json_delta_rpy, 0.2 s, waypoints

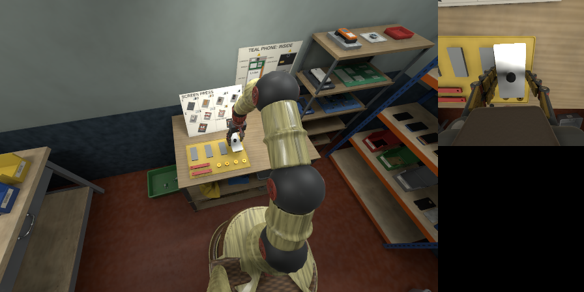R 627 13 95, 0 1 -100, 15 -99 -1, 69. Base. Camera 49 185 966, 53 -6 -84, -11 -99 0

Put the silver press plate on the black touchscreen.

{"arm": {"position": {"x": 5.7, "y": -56.6, "z": 0.3}, "rotation": {"roll": -0.6, "pitch": -0.4, "yaw": 0.5}, "grip": 0.49}, "base": {"forward": 0.2, "left": -0.1, "turn_left": 0.0}}
